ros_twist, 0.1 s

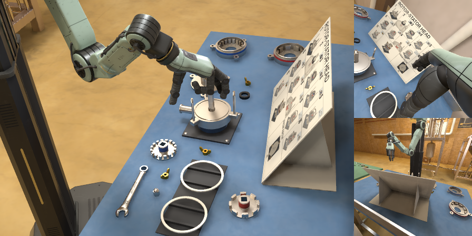R 465 -373 309, 0 0 -100, 100 0 0, 115, tips 19 -13 147, 30 125 149, 8 126 150, -13 48 80. Base. Camera 302 -1472 1110, 7 78 -62, 98 -16 -9

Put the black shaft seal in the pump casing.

twist: {linear: {x: 0.002, y: 0.002, z: 0.003}, angular: {x: 0.00, y: 0.00, z: 0.00}}
gripper: {position: 0.115}
thumb: {thumb_x: 0.000, thumb_y: 0.000, thumb_z: 0.000}
index: {index_x: 0.000, index_y: 0.000, index_z: 0.000}
middle: {middle_x: 0.000, middle_y: 0.000, middle_z: 0.000}
ring: {ring_x: 0.000, ring_y: 0.000, ring_z: 0.000}
cmd_vel: {linear: {x: 0.165, y: 0.003}, angular: {z: 0.46}}
